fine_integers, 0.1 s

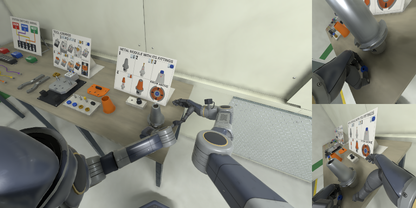R 578 108 115, -43 73 -53, 86 50 0, 96, tips 15 -21 118, 21 115 119, 4 116 120, -13 116 116, -28 113 96. L 428 196 -1, 0 0 -100, -41 -91 0, 10, tips 18 -29 106, 18 -63 108, 6 -44 67, -10 -41 59, -21 -40 54. Base. Head 23 48. Camera 107 31 698, 62 26 -74, 39 -92 0
57759,10765,11505,-10923,-18990,-6062,9600,1497,-2104,11800,2097,11511,11867,407,11551,12003,-1261,11611,11602,-2834,11303,9600,42838,19560,-54,-30707,6497,9,989,1773,-2888,10641,1769,-6312,10779,640,-4442,6667,-983,-4108,5903,-2145,-4043,5358,0,0,0,3961,8376

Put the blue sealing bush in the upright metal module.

57761,10765,11505,-10924,-18992,-6059,9600,1515,-2170,11758,2092,11507,11870,389,11578,12019,-1269,11545,11598,-2834,11323,9616,42816,19655,-120,-30704,6497,9,680,1773,-3045,10525,1892,-5910,10604,641,-4389,6598,-993,-4128,5890,-2077,-3975,5362,16,-10,-1,3957,8371
